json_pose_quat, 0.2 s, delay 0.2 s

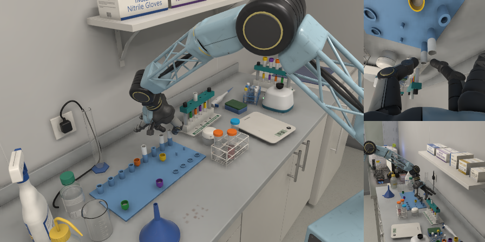R 797 265 986, 30 -40 -87, 80 60 0, 28, tips 0 -26 176, 30 125 157, 0 25 178, -30 124 157. Base. Camera -105 710 1592, 76 -43 -50, -52 -85 -5
{"arm": {"position": [0.797, 0.265, 0.986], "rotation": [0.232, 0.432, 0.864, -0.114], "gripper": 0.028, "thumb": [0.000, -0.026, 0.176], "index": [0.030, 0.125, 0.157], "middle": [0.000, 0.025, 0.178], "ring": [-0.030, 0.124, 0.157]}, "base": [0.000, 0.000, 0.000]}

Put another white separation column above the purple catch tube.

{"arm": {"position": [0.796, 0.265, 0.977], "thumb": [0.000, -0.027, 0.176], "ring": [-0.030, 0.124, 0.158]}}
